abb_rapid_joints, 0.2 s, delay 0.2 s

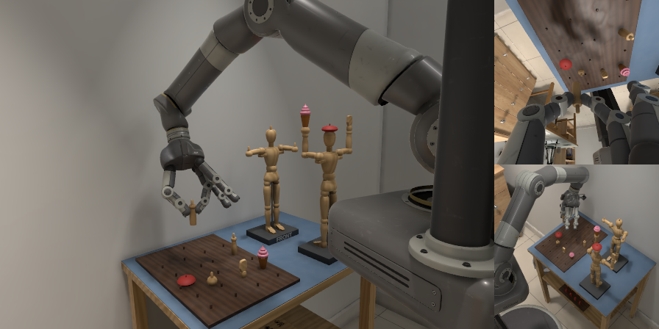R joints -31 48 -5 74 -17 97 86, 530 307 196, -42 -4 -91, -3 -100 6, 8, tips 0 -16 176, 30 98 176, 0 15 178, -30 107 171. Torso joints 792. Camera -278 472 454, 91 -36 -19, -37 -93 -3
MoveAbsJ [-31.4,48.3,-4.8,74.4,-16.7,97.2,85.7], vmax, fine, tool0;
g_MoveTo 7.8;
Set_thumb [0.0,-16.2,175.8];
Set_index [30.3,98.1,175.5];
Set_middle [0.0,14.9,177.7];
Set_ring [-30.3,107.2,170.9];
Set_torso [792.0];

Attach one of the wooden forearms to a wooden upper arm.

MoveAbsJ [-28.7,40.1,-5.2,77.0,-25.9,107.0,73.2], vmax, fine, tool0;
g_MoveTo 0.0;
Set_thumb [0.0,-4.8,171.7];
Set_index [30.3,98.0,175.6];
Set_middle [0.0,-1.5,170.1];
Set_ring [-30.3,108.1,170.5];
